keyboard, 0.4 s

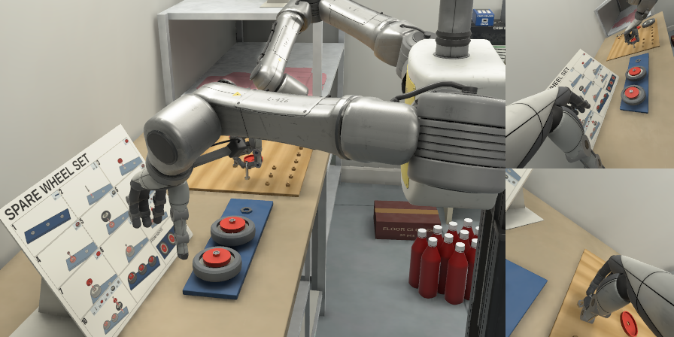R -40 643 1455, -4 100 1, -94 -4 33, 0, tips 18 40 122, 19 58 124, 7 49 68, -11 46 60. L -149 477 831, 0 100 0, 55 0 -83, 104, tips 9 10 133, 25 -112 135, 6 -113 135, -11 -113 131. Base. Camera 708, -1 41 91, 100 4 0

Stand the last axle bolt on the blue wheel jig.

R> r25 s74 i1 q4 j1 thumb 0 1 0
